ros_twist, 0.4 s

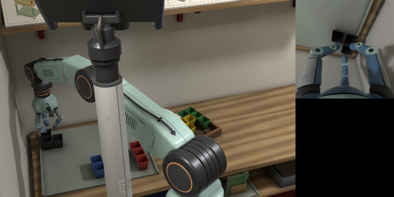R 638 263 103, 1 0 -100, 40 92 0, 30, tips 0 -23 147, 20 12 146, -20 12 146. Base. Camera -593 375 996, 77 -33 -55, -40 -92 -1

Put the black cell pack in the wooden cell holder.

twist: {linear: {x: 0.004, y: 0.008, z: -0.061}, angular: {x: 0.02, y: -0.01, z: 0.00}}
gripper: {position: 0.029}
thumb: {thumb_x: 0.000, thumb_y: 0.000, thumb_z: 0.000}
index: {index_x: 0.000, index_y: 0.000, index_z: 0.000}
middle: {middle_x: 0.000, middle_y: 0.000, middle_z: 0.000}
cmd_vel: {linear: {x: 0.000, y: 0.000}, angular: {z: 0.000}}
